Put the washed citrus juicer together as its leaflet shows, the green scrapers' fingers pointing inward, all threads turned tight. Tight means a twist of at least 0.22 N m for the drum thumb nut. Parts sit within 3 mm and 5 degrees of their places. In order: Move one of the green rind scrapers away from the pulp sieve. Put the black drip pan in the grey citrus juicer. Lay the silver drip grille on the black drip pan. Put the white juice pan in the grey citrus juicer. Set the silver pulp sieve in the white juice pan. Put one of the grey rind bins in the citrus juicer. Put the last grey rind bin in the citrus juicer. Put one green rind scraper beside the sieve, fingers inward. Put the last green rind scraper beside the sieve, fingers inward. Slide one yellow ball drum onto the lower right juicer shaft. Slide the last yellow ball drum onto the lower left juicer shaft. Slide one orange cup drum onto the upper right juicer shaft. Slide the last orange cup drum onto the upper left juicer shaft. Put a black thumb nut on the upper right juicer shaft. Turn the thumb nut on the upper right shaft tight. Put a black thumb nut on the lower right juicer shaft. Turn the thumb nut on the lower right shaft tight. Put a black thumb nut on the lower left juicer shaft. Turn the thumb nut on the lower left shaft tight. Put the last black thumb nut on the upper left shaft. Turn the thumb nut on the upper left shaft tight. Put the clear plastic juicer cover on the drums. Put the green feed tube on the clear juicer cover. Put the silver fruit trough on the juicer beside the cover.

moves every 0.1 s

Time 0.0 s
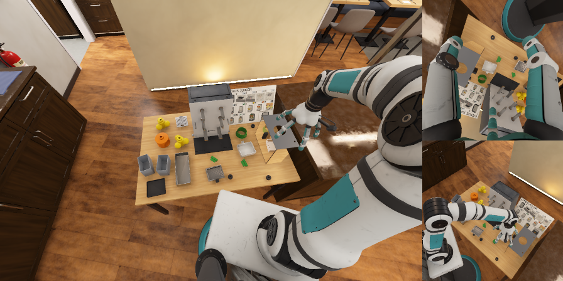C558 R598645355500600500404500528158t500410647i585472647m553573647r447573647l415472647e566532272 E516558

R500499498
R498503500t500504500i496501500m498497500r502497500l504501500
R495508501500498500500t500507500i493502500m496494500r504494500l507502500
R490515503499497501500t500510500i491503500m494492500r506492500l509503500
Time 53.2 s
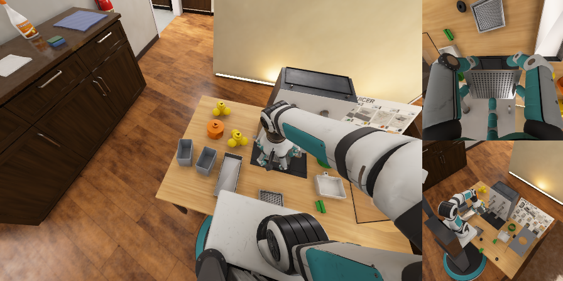C558 R569642323531595503479503598094t500446647i551484646m534546647r468543646l446482647e560530235 E516558

B494493500
B494492500
Rl537522487 B494492500
B494492500
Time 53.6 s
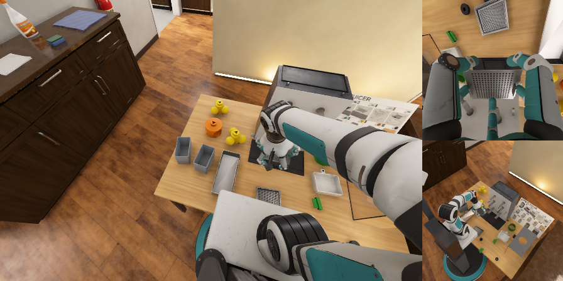C558 R569642323531595503479503598094t500446647i551484646m534546647r468543646l446482647e559530235 E516558

B493492500
B493492500
B493492500
B494492500
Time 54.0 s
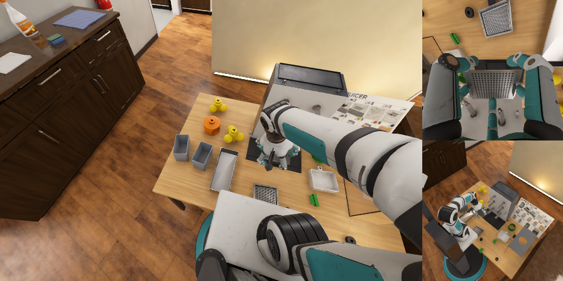C558 R569642323531595503479503598094t500446647i551484646m534546647r468543646l446482647e560530235 E516558

B494492500
B494492500
Rm467471487l537523487 B494492500
B494492500
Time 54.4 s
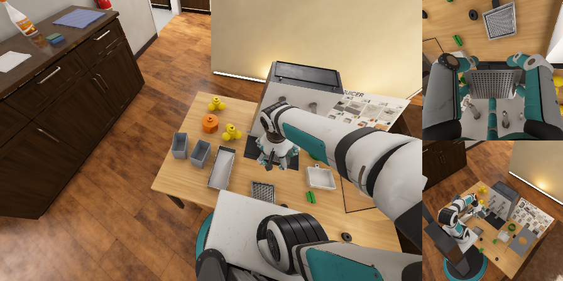C558 R569642323531595503479503598094t500446647i551484646m534546647r468543646l445482647e559530235 E516558

B494493500
B494493500
B495493500
B495494500
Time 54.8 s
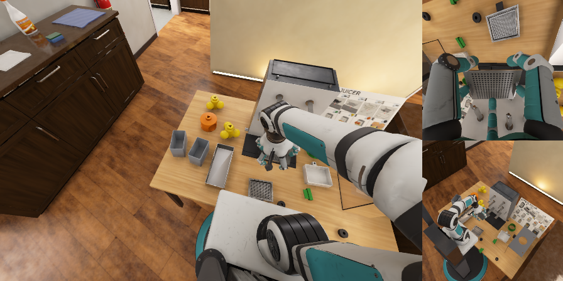C558 R569642323531595503479503598094t500446647i551484646m534546647r468543646l445482647e560530235 E516558

B495495500
B496495500
B497496500
Rm467472487l538522487 B497496500
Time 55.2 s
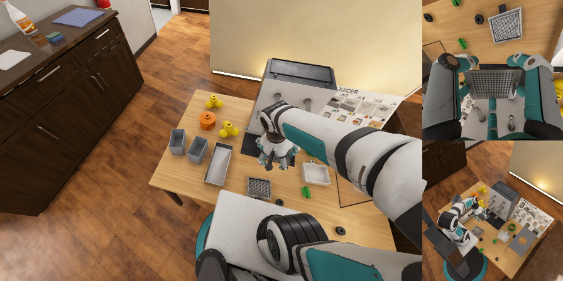C558 R569642323531595503479503598094t500446647i551484646m534546647r468543646l445482647e560530235 E516558

B497497500
B498498500
B499498500
hold
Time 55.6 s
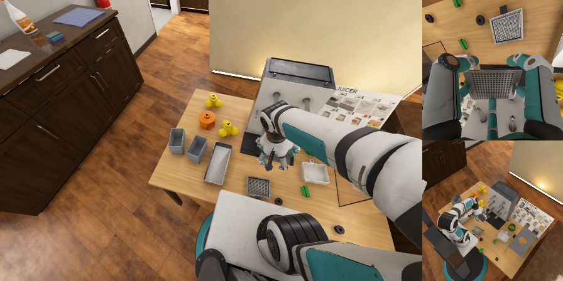C558 R569642323531595503479503598094t500446647i551484646m534546647r468543646l445482647e560530235 E516558

hold
hold
B499499500
B498498500
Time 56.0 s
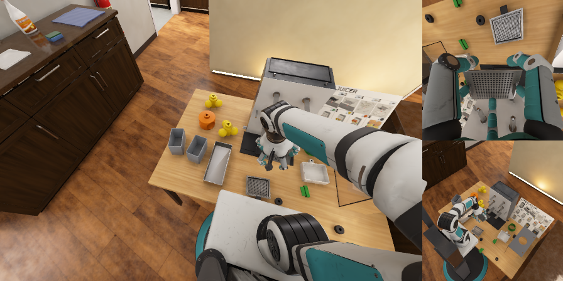C558 R569642323531595503479503598094t500446647i551484646m534546647r468543646l445482647e560530234 E516558

B498498500
B498497500
B497496500
Rm466472487 B497496500
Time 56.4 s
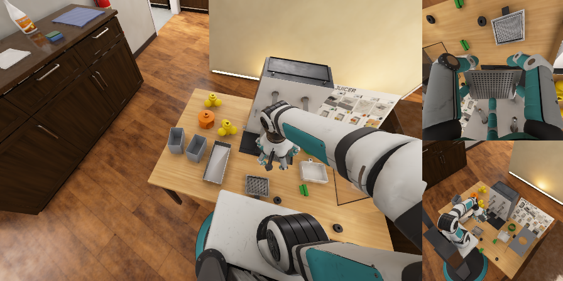C558 R569642323531595503479503598094t500446647i551484646m534546647r468543646l445482647e560530234 E516558

B496496500
B496495500
Rm467471487 B495494500
B495493500
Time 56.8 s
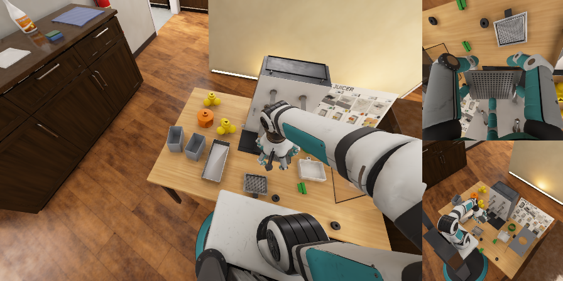C558 R569642323531595503479503598094t500446647i551484646m533547647r468543646l445482647e560530234 E516558

B495493500
B495493500
B494493499
B494493499
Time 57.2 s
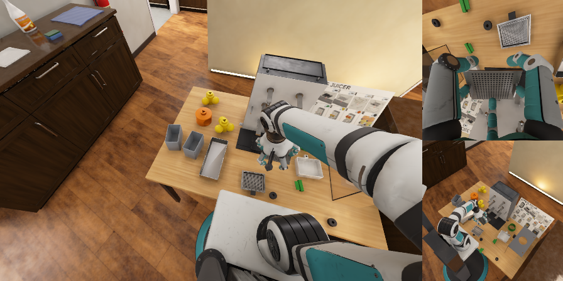C558 R569642323531595503479503598094t500446647i551484646m533547647r468543646l445482647e560530235 E516558

B493492500
Rm468471487 B493492500
B494492500
B494492500
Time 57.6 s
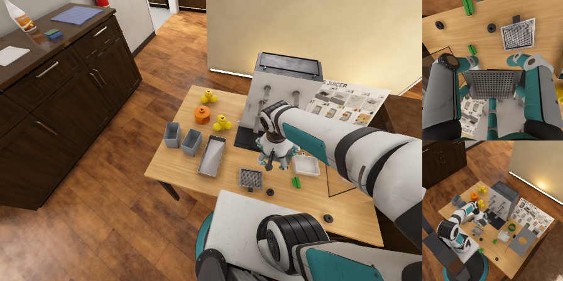C558 R569642323531595503479503598094t500446647i551484646m533547647r468543646l445482647e559530235 E516558

B493491500
B493491500
Rl538521487 B494492500
Rm468470487 B494492500
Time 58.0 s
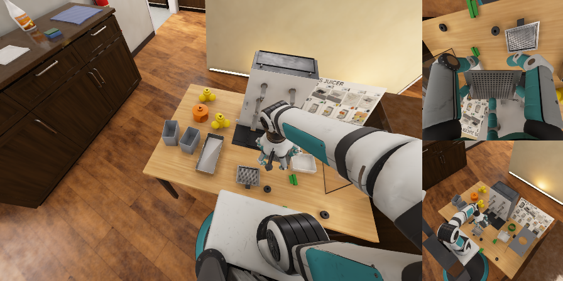C558 R569642323531595503479503598094t500446647i551484646m533547647r468543646l445482647e559530235 E516558

B494492500
B494493500
B494493500
B494493500
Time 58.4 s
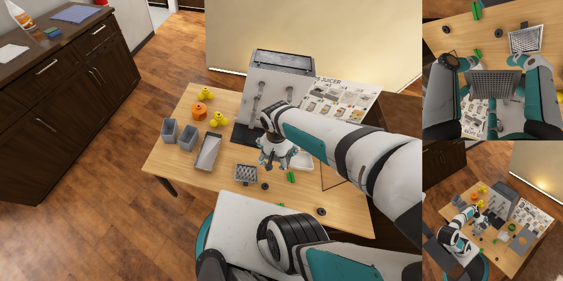C558 R569642323531595503479503598094t500446647i551484646m533547647r468543646l445482647e560530234 E516558

B495494500
B495494500
B495494500
B496495500
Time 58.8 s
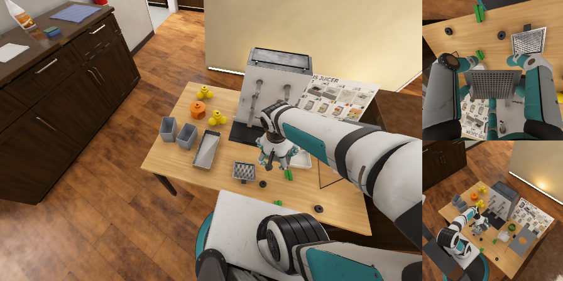C558 R569642323531595503479503598094t500446647i551484646m533547647r468543646l445482647e560530235 E516558

B497496500
Rm469470487 B497496500
B497496500
hold
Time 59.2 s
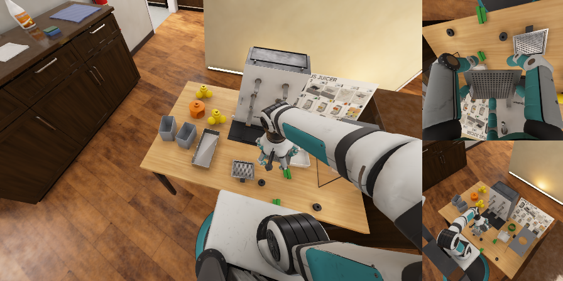C558 R569642323531595503479503598094t500446647i551484646m534546647r468543646l445482647e560530235 E516558

B499498500
B499499500
hold
B499500500
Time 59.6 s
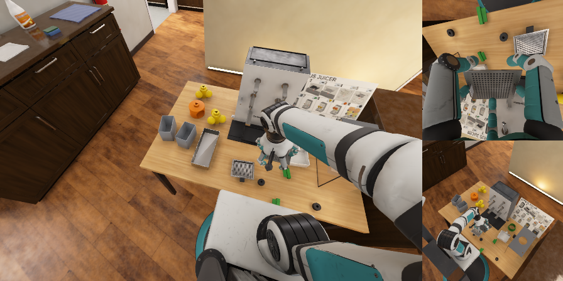C558 R569642323531595503479503598094t500446647i551484646m534546647r468543646l445482647e560530235 E516558

B499499500
Rm468471487 B499498500
B498497500
B497496500
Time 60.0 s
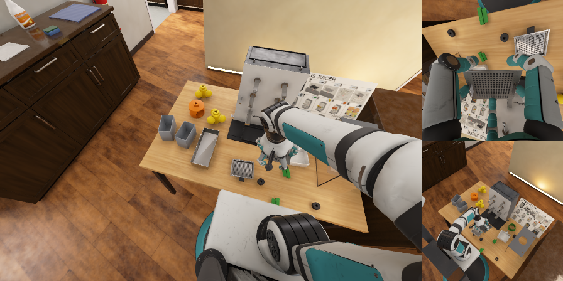C558 R569642323531595503479503598094t500446647i551484646m534546647r468543646l445482647e560530235 E516558

B497496500
B496495500
B495494500
B495494500
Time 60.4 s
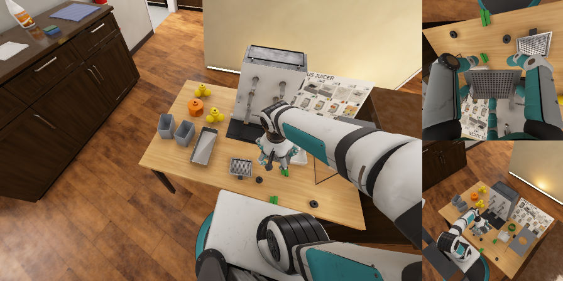C558 R569642323531595503479503598094t500446647i551484646m534546647r468543646l445482647e560530235 E516558

B495494500
B494493500
B494492500
B494492500
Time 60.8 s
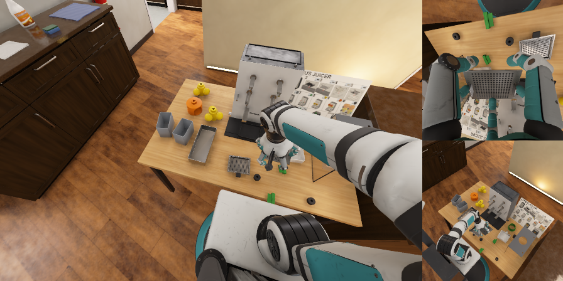C558 R569642323531595503479503598094t500446647i551484646m534546647r468543646l445482647e559530235 E516558

B494492500
B494492500
B493492500
Rm467471487 B493492500
